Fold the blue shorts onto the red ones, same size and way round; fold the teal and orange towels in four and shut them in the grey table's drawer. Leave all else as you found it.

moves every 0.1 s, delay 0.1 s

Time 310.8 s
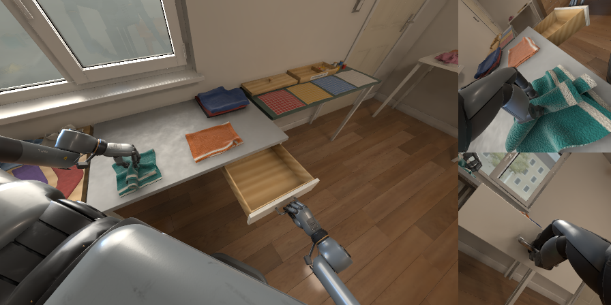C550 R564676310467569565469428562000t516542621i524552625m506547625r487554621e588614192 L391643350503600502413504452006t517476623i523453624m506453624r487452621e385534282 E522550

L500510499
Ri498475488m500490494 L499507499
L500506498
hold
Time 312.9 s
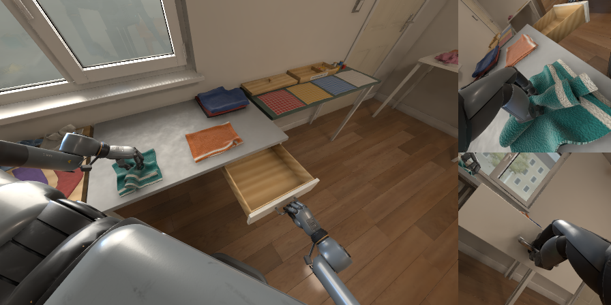C550 R564676311467569565469428562000t516542621i524552625m506547625r487554621e588614192 L390647350503600502413503452014t517475623i524446625m506443626r486440624e384538282 E522550

Lt501529497i504465494m500476497r498483498
Lt501520496i502477494m500488497r499491498
Lt501513496i501494498m500497499
Li500504502
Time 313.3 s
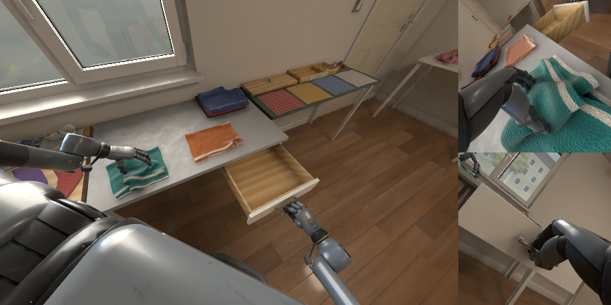C550 R564676310467569565469428562000t516542621i524552625m506547625r487554621e588614192 L391647350503600502413503452094t517510622i529395622m506402624r483405622e384538282 E522550

Lt500502499i499508502m500501500
L500501499t500499501i499506502
Lt500496502
L500501499t500495502
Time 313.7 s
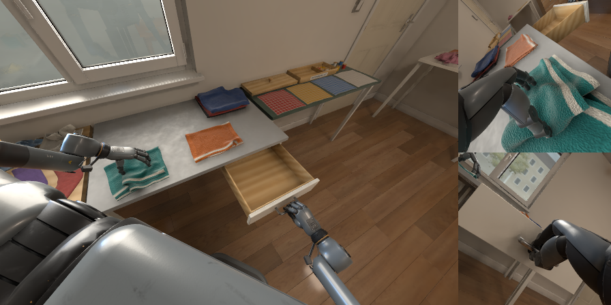C550 R564676310467569565469428562000t516542621i524552625m506547625r487554621e588614192 L391648350503600502413503452094t517513621i528402624m506403624r483403621e384538282 E522550

Lt499493502
Rt507536477m500491495 L500501499t499493501
L500501499t500492501
L500502499t500493501
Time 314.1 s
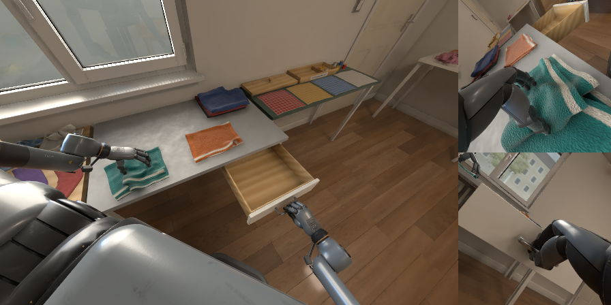C550 R564676311467569565469428562000t516542621i524552625m506547625r487554621e588614192 L391648350503600502413503452088t516508623i528403625m506403624r483403621e384538282 E522550

Lt500493501
hold
Lt501494502
Lt501494502
hold
Lt501494501
hold
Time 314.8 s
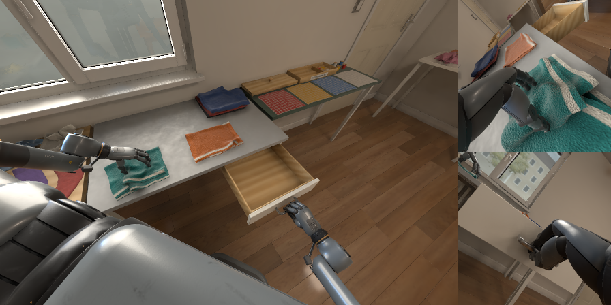C550 R564676311467569565469428562000t516542621i524552625m506547625r487554621e588614192 L390648350502600501413503452085t516504624i528403625m506403624r483403621e384538282 E522550

Lt501494501
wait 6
Lt501495501
hold
hold
Lt502495500
hold
hold
hold
L501502499t501497501
hold
hold
L500502499
hold
Rt506528485i498481491m500493496r500498500 Lt500497501
R500496500t502510496i499493498m500498499r500499500 L500501499
R499496501t500499500i500501500m500501500r500501500 L500499499
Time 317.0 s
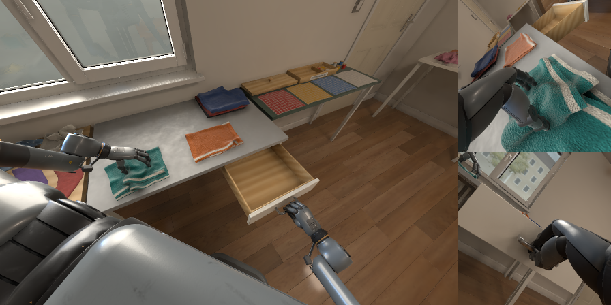C550 R564676311467569565469428562000t516542621i524552625m506547625r487554621e588614192 L390648350502600501413503452083t517503624i528403625m506403624r483403621e383539282 E522550

Rt500499500m500501500 L500498499t500498500
Rt500500499i500501499m500502499r500503500 L500496500
Rt500500499i500502500m500503500r500503500 L500494500
Rt500496500i501507500m500508500r499506500 L500493500
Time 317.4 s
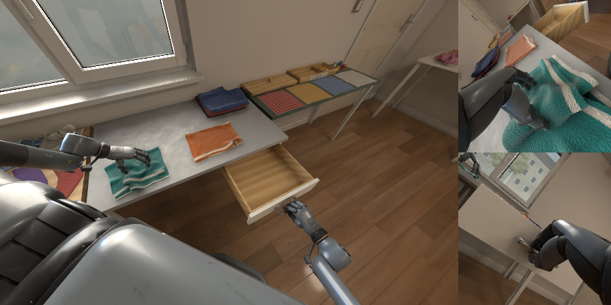C550 R564675311467569565469427561000t516537622i524553625m506549625r487556621e588614193 L391647350503600502413503452082t517501624i528403625m506403624r483403621e384537282 E522550

Rt501488501i501512500m500517501r499509500 L500493500t500502500
Rt501480501i502516500m500521501r499514500 L500493500
Rt501483501m500514499r499510500 L499493500
Rt500493501m500508499r499507500 L500494500t500501500
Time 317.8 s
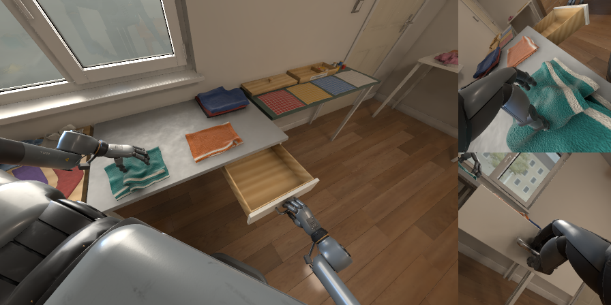C550 R564675311467568565469427561022t516526623i525565625m506565626r486565621e588614193 L391644350503600502413504452083t517502624i528403625m506403624r483403621e385535283 E522550

Rt500501501m500507500 L500496500
Rt500504500i500501500m500507501
Rm500507501
Rm500507501
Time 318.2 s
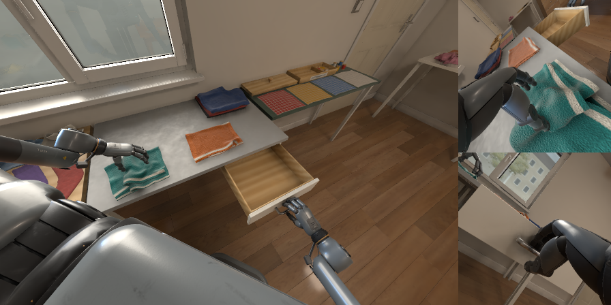C550 R564675311467569565469427561033t517521623i526572625m506569624r485572621e588614192 L391642350503600502413504452084t517503624i528403625m506403624r483403621e385533283 E522550

Rm500507501
Rm500508501
Rm500508502 L500501501
hold
Rm500508502 L500501501
hold
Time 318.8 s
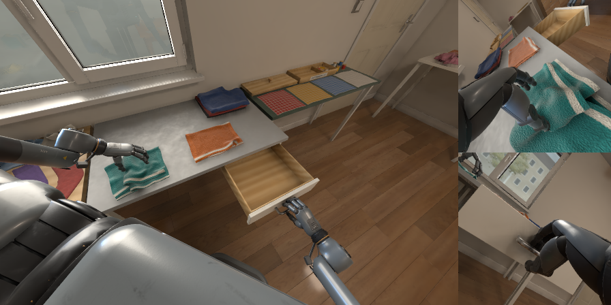C550 R565675311467569565469427561034t517522623i526572625m506571624r485572621e588614192 L391642351503600502413504452084t517503624i528403625m506403624r483403621e385534283 E522550

hold
R501494497m500508502 L500498501
R505489492 L500495501
R508484486499500500500 L500491500499500501500
R509478483498499500500m500497499 L500489499
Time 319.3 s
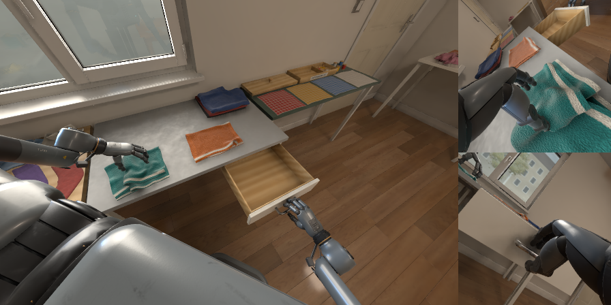C550 R566673309467568565469427561037t517522623i526572625m506578626r485572621e589613190 L391641351503600502413504452084t517503624i528403625m506403624r483403621e385533282 E522550

R506472487495496498500m500494499 L499490499
R502468493492494495500m500494499 L498493499
R499467496491493494500 L497495500
R497466497492492495500 L496495499
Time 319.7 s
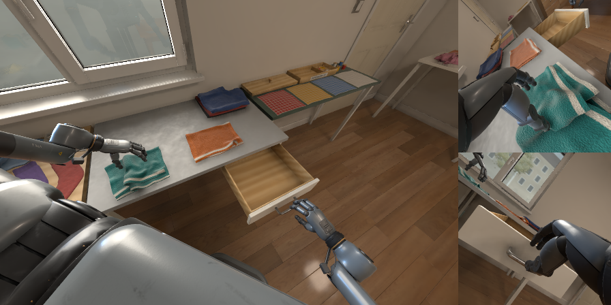C550 R568663304467573560465432564035t517522623i526572625m506574625r485572621e598602184 L390637351502600501412502452084t517503624i528403625m506403624r483403621e387529283 E522550

R496467499492491495500 L495495498
R495469499491491494500 L495495497
R494472500492491493500 L496496498
R492475502493490492500 L497497499
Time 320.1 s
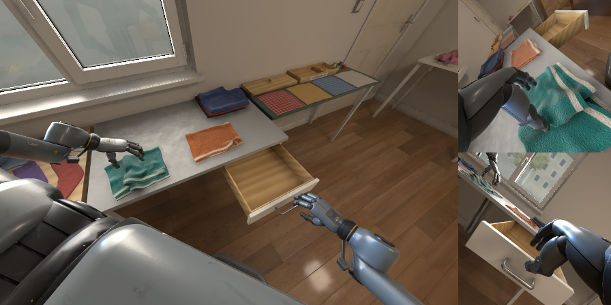C550 R566649302468583545451444567034t517522623i526572625m506572625r485572621e614584189 L389635350502600501412502452084t517503624i528403625m506403624r483403621e387527282 E522550

R490477505493489492500 L496497499
R490478506494489493500 L496497499
R489479508494489493500 L497497499
R486479509494489493500e508471535 L497497498
